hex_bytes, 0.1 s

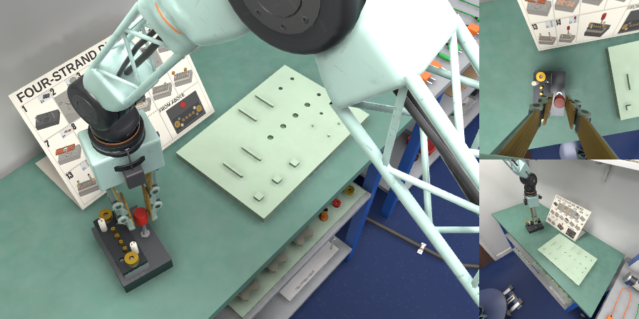R -196 916 572, 0 100 0, 88 0 47, 35. Camera 1041, 0 79 61, 100 0 0

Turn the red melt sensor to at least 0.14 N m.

800800800800800800FFF
